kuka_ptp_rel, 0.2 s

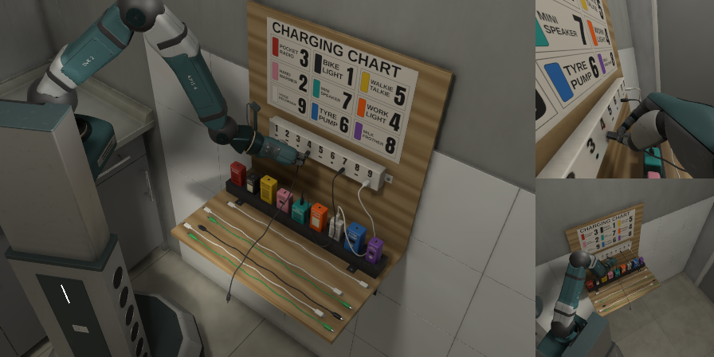R joints 82 41 119 -41 65, 186 -599 1065, 62 -49 -61, -62 -79 0, 0, tips 11 43 123, 17 52 125, 6 45 63. Torso joints 784. Base. Camera -921 -695 1989, 73 13 -67, 17 -99 0

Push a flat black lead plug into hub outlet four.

SET_thumb({thumb_x -1.0, thumb_y -20.0, thumb_z 5.0})
SET_index({index_x -3.0, index_y 19.0, index_z 5.0})
SET_middle({middle_x 0.0, middle_y -2.5, middle_z 5.5})
